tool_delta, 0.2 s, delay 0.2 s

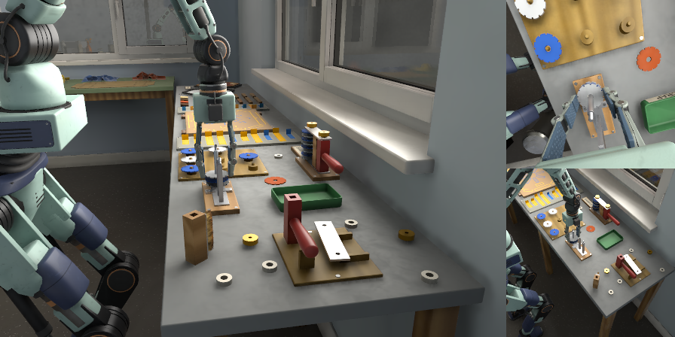R -94 331 969, 0 100 0, 99 0 16, 56. Base. Camera 384, 0 33 95, 100 1 0

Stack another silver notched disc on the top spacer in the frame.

R500500500500500500515 B500500500
